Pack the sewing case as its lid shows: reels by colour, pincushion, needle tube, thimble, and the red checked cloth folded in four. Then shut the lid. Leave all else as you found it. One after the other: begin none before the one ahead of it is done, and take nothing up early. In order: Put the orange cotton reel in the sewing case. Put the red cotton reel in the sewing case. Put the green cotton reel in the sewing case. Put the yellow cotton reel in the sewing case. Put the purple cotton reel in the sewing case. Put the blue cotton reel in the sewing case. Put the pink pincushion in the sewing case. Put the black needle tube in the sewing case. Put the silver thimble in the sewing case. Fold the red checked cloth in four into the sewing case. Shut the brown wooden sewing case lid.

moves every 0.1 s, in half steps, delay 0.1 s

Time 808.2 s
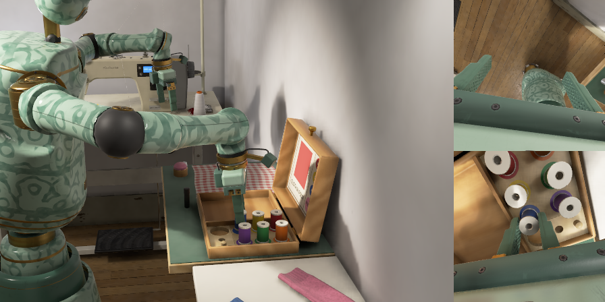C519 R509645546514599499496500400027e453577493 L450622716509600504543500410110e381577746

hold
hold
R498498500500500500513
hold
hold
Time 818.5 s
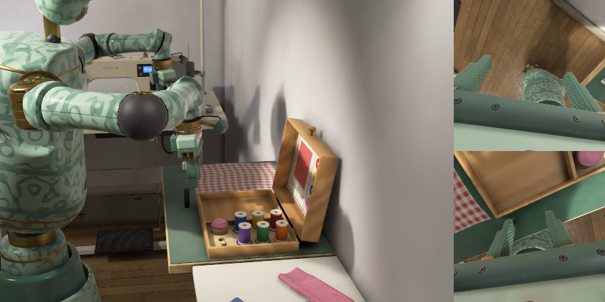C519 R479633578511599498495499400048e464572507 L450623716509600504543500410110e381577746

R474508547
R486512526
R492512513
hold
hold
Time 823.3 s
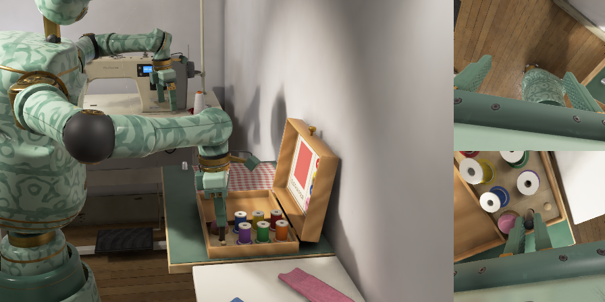C519 R499642535512599499496500400014e442576483 L450622716509600504543500410110e381577746

R498510500
R500504500
hold
R500500500
hold
R498500500500500500510
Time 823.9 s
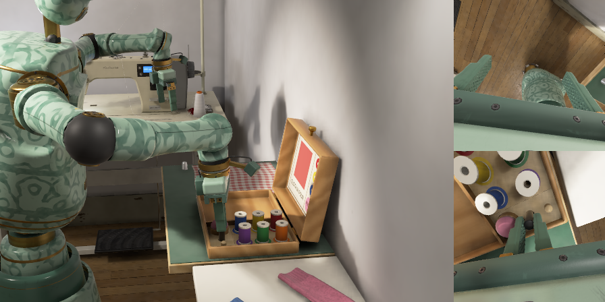C519 R499644535512599499495500400014e442577483 L450622716509600504543500410110e381577746

R498500500500500500509
hold
R500498500
R500496500
R500480500500504500500
R499460504502512500500
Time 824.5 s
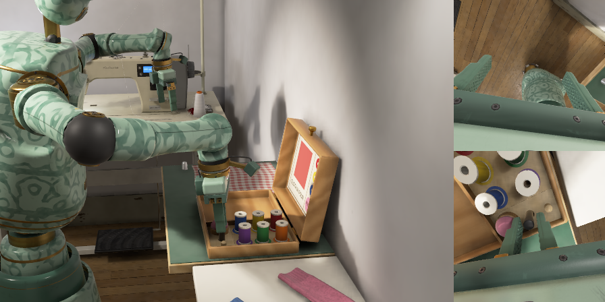C519 R499644535512599499495500400023e442576483 L450622716509600504543500410110e381577746

R492446525502518500500
R486444548500522502500
R482464574500526502500
R477488592500528502500
R474500597500528502500
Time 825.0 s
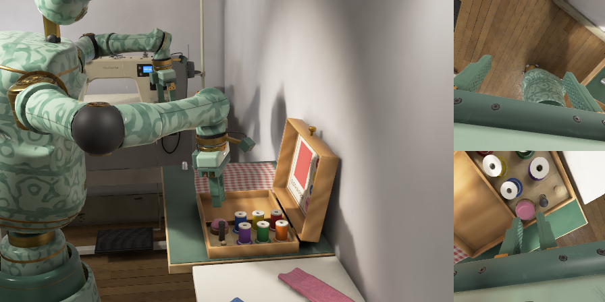C519 R496632547511599497475500403023e450573490 L450622716509600504543500410110e381577746

R474502599502526500500
R474502599502526500500
R472502599502528502500
R474502597502528502500
R474504597502526500500
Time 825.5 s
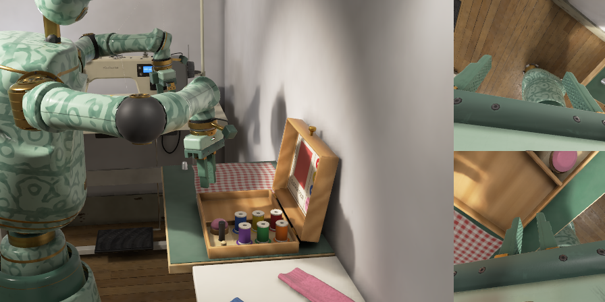C519 R488633575508600496450500413023e465574509 L450622716509600504543500410110e381577746

R474502597502526500500
R474502597502528502500
R474502599502528500500
R474504597502526500500
R474502597502526500500
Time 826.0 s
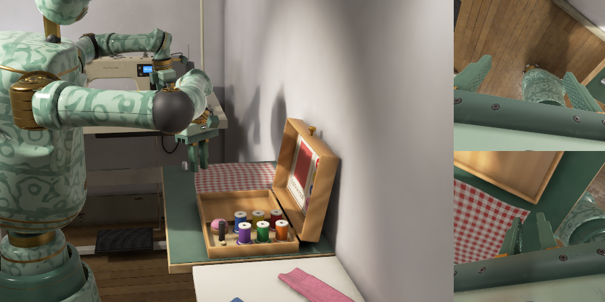C519 R481634602506600495429500429023e475577534 L450623716509600504543500410110e381577746

R474502599502528500500
R474502599502528500500
R474502597502526500500
R474502597502526500500
R476502597502526500500
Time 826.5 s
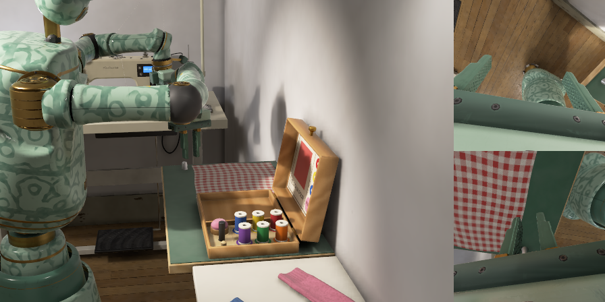C519 R473635629503600494413500450023e475579562 L450622716509600504543500410110e381577746

R476504597502526500500
R477510592502524498500e468520588
R482524572502514498500
R488536547
R497536522502500498500
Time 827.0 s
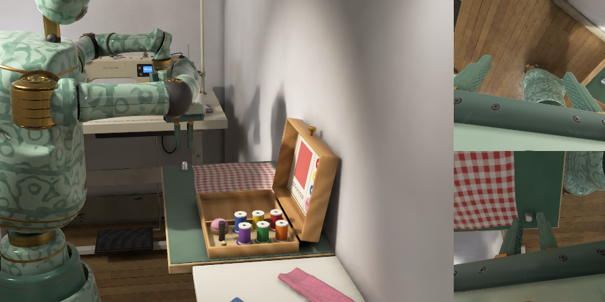C519 R467639653501600494405499468023e467584584 L450623716509600504543500410110e381577746

R501530506
R502516500
hold
hold
hold
R500510502500500500511
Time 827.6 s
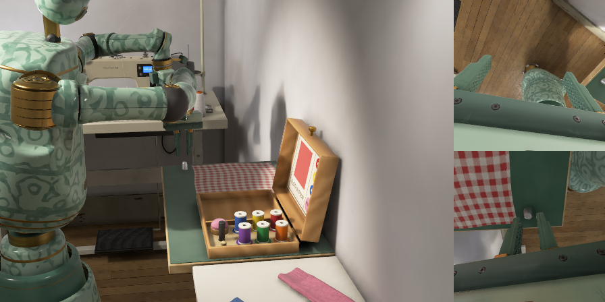C519 R467644655502600495405500468023e466587584 L450622716509600504543500410110e381577746

R501522504
R502528502
R500528502
R498522500
R500514500
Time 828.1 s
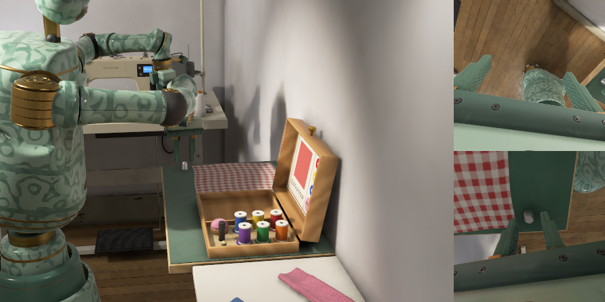C519 R467650656501600495405499468034e465591585 L450623716509600504543500410110e381577746

R500508500
hold
hold
hold
R500498498500500500475
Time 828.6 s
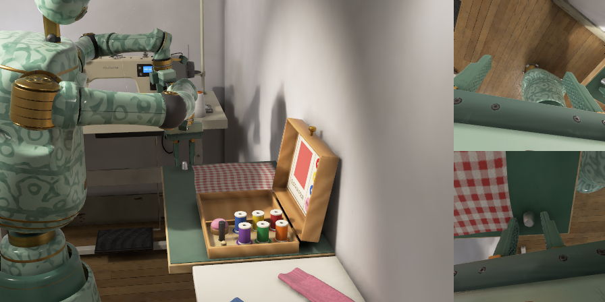C519 R467652656501600495405500468034e465591586 L450622716509600504543500410110e381577746

hold
hold
hold
R498488500
R498468500
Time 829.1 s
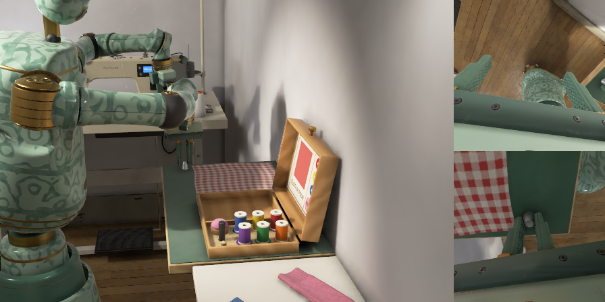C519 R467651656501600495405500468018e465591585 L450623716509600504543500410110e381577746

R501444496
R504422490
R509426467500498500500
R515450432e533478432
R521474406
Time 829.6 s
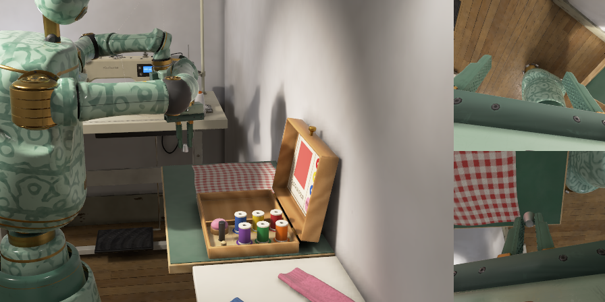C519 R469634648502600496406501467018e470581577 L450623716509600504543500410110e381577746

R524492399
R525498397
R523500396498498502500
R523502396
R525502397e500504401
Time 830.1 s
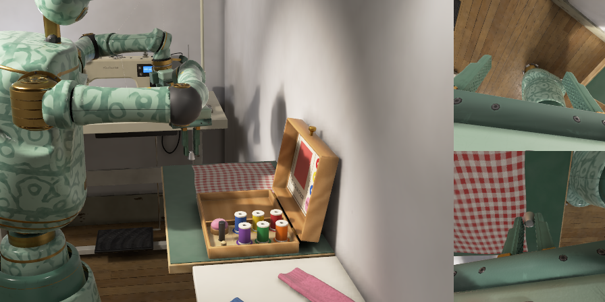C519 R476633620502600496406501466018e476580549 L450622716509600504543500410110e381577746

R525502397
R523502396
R523502394498498502500
R525502395
R525502397
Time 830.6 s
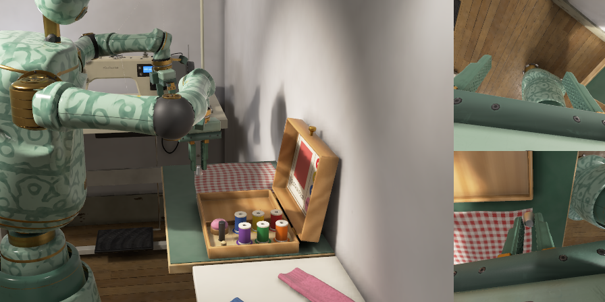C519 R484634592502600495406500465018e471579522 L450623716509600504543500410110e381577746

R523502396500500500500
R523500396
R524500399
R524500399498498500500
R524500399
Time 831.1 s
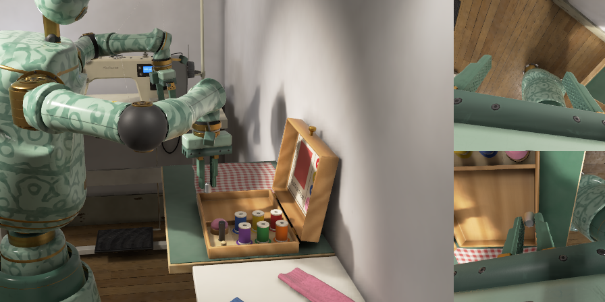C519 R491634563502600495407500464018e459577499 L450623716509600504543500410110e381577746

R524500399
R522500398500500500500
R522500398
R524500399500498500500
R520512414
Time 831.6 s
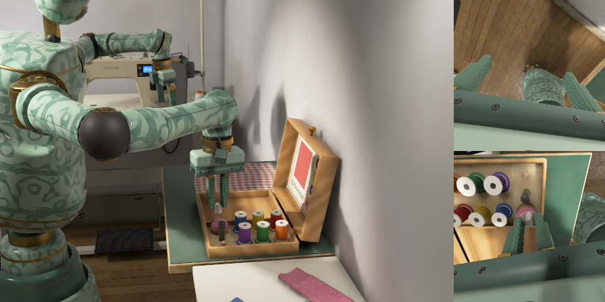C519 R498634535502600496407500463018e445576486 L450622716509600504543500410110e381577746

R514530437498500500500
R508538463
R503534484
R500522498
hold
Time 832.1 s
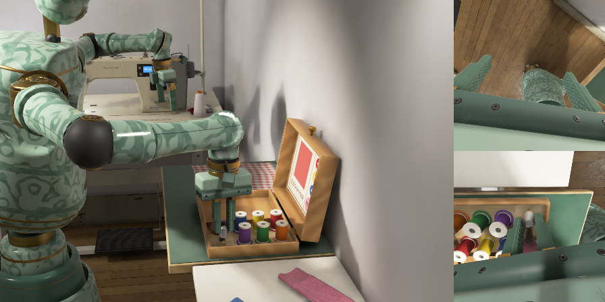C519 R500642526502600495407500463018e442579484 L450622716509600504543500410110e381577746

hold
R498498500
hold
R500502500
R500506502
R500510502
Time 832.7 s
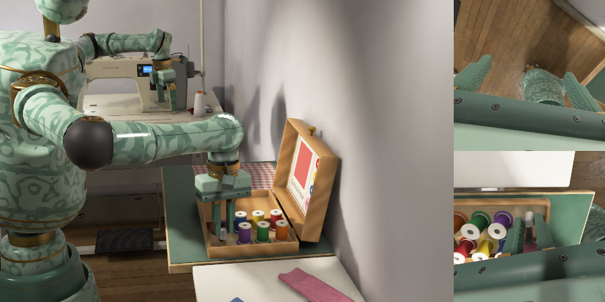C519 R500643526502600495407500463018e442579484 L450622716509600504543500410110e381577746

R500516500
R498518500
R498514500
R498510500
hold
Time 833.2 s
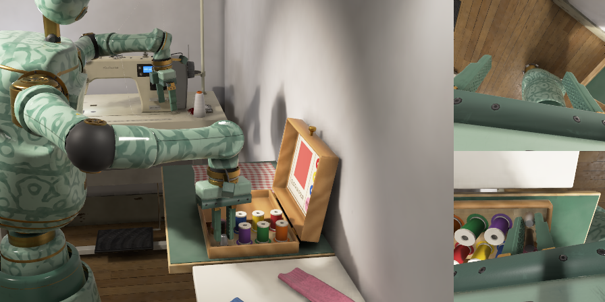C519 R500647526502600495407500463018e442581484 L450622716509600504543500410110e381577746

hold
R500498500
hold
R500498500500500500510 L500498500500500500460
R500498500500500500505 L500498500500500500460
L498500500500500500460
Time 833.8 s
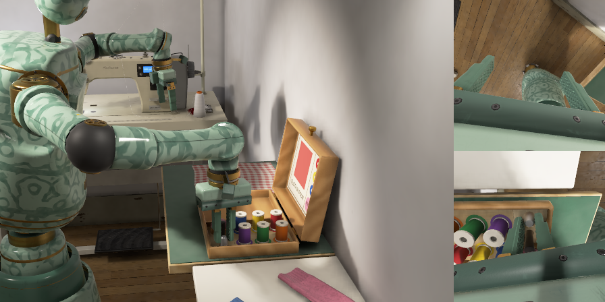C519 R500647526502600495407500463018e442581484 L450622716509600504543500410072e381577746

L498500500500500500468
hold
hold
R498488500500496500500 L507500493
R500470500498490498500 L520502479500502498500
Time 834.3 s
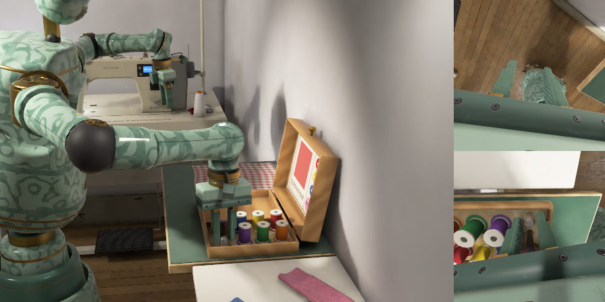C519 R500646526502600495408500462023e442580484 L451623715509600504543500410040e382577746

R499446508499482496500 L536504463501506494500
R499426522499474496500 L555504448503508492500
R495432546497468495500 L565506437503508492500
R490460577497466495500 L570508432501508492500
R485482597497466495500 L572508430501508492500
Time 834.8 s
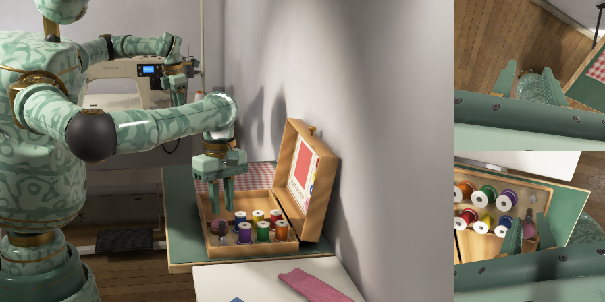C519 R499631536508599494420503440023e445575486 L466624701515599505537500407040e402578743

R482492602497466495500 L572508430502508490500
R482496602497466493500 L572508430502510490500
R481498604497466493500 L572506429502510490500
R483498605497466495500 L572506429504508490500
R483498605497464495500 L572508430504508490500
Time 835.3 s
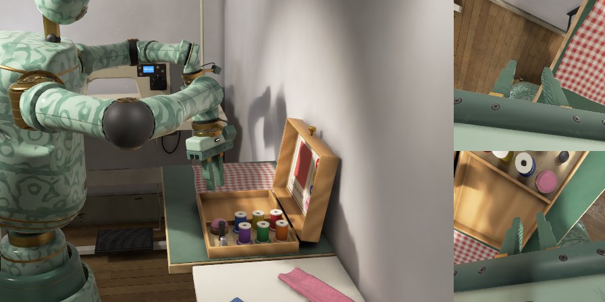C519 R494630565516599493444503417023e459573500 L486627681522597506530499404040e425580731

R481498604499464494500 L572508430502510490500
R482498602499466494500 L572506430502510490500
R482498602499466494500 L572506430502510490500
R483498605499466494500 L572506430502510490500
R483496607497464493500 L572506430502508490500
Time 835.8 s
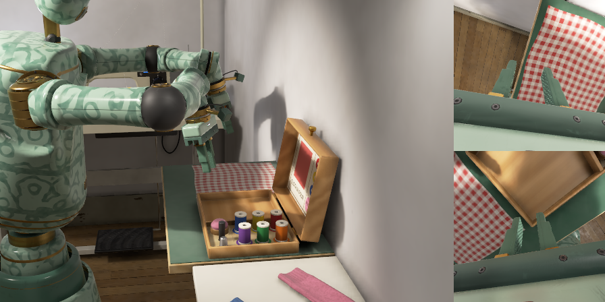C519 R489630594523597497474503403023e471571523 L506629662530595506521499402040e443583713

R481496604497464493500 L572506430502508488500
R481498604499466494500 L572506430502510488500
R483498605499466494500e510502591 L572506430504510490500
R484508599499470496500e504510588 L571516438503508492500
R484528589499478496500e501522585 L568534452501504494500
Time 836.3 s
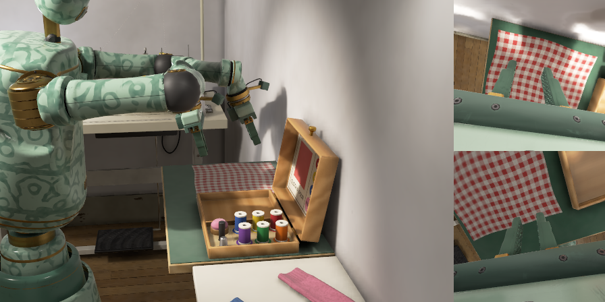C519 R484630623528596502506500400023e475570549 L526632643536593505513500401040e454586690

R488548565501488496500e498532562 L559546471499502494500
R495562534e499540532 L544552489501502496500
R498556510502498500500e498538510 L529542498
R500542500e500530500 L518532503
R500524498 L512518504
